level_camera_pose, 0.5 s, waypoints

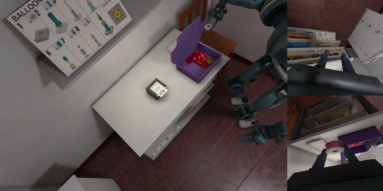R 295 1110 1094, -50 77 -40, 62 0 -78, 54. L 359 1111 220, -58 82 0, -57 -40 -72, 40. Base. Camera 1247, -18 88 43, 98 20 0
R574778524450577460562500422054 L590778305442582500443460428040 B500500500

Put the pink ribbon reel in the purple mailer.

R582776496459578452577500436044
